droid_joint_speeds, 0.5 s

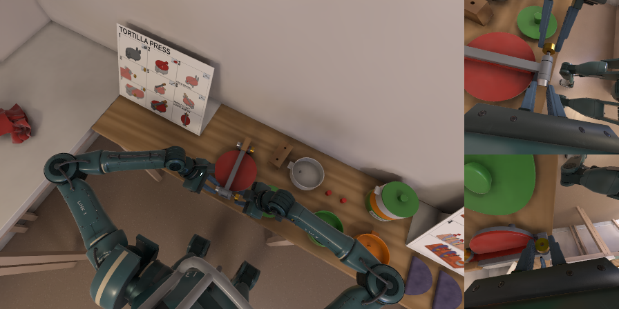R joints 98 30 -97 110 -74 51 160, 390 44 61, -5 57 -82, -100 -10 -1, 27. L joints 110 66 -110 124 115 -54 -36, 381 147 62, 5 -57 -82, -100 -9 0, 21. Torso joints 306. Base. Camera 217 4 923, 33 16 -93, 47 -88 2

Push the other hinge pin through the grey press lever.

[0.00, -0.05, 0.00, -0.02, -0.01, -0.01, 0.03, 1.00, 0.00, 0.00, 0.00, 0.00, 0.00, 0.00, 0.00, 1.00, 0.000, 0.000, 0.000, 0.000]
